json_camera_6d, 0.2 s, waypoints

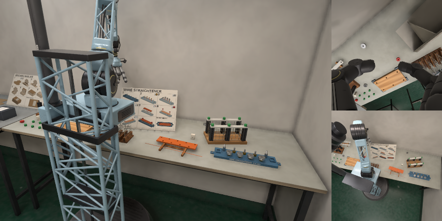R -389 -235 1546, -2 93 36, 58 30 -76, 48, tips 0 -37 157, 30 125 157, 0 34 160, -30 124 157. Base. Camera 653, 2 -93 -36
{"arm": {"position": [-0.389, -0.235, 1.546], "rotation": [0.815, -0.196, 0.545, 0.579, 0.302, -0.758], "gripper": 0.048, "thumb": [0.000, -0.037, 0.157], "index": [0.030, 0.125, 0.157], "middle": [0.000, 0.034, 0.160], "ring": [-0.030, 0.124, 0.157]}, "base": [0.000, 0.000, 0.000]}

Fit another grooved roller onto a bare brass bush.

{"arm": {"position": [-0.429, -0.245, 1.571], "rotation": [0.867, -0.168, 0.469, 0.498, 0.328, -0.803], "gripper": 0.048, "thumb": [0.000, -0.037, 0.157], "index": [0.030, 0.125, 0.157], "middle": [0.000, 0.035, 0.160], "ring": [-0.030, 0.124, 0.158]}, "base": [0.000, 0.000, 0.000]}
